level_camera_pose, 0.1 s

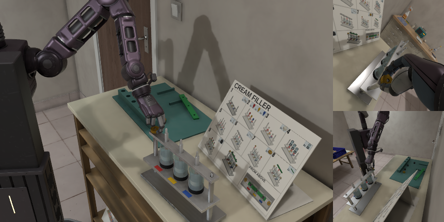R -41 664 987, 1 100 0, 63 0 -77, 19, tips 12 23 104, 20 52 105, 6 58 106, -9 36 47, -18 35 43. Base. Camera 862, 0 52 85, 100 1 0
R490666497501600500563500423019t500500500i500500500m500500500r500500500l500500500 B500500500

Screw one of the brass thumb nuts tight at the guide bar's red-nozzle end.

R489666496501600500563500423004t510522492i498491496m499485494r501500499l501499501
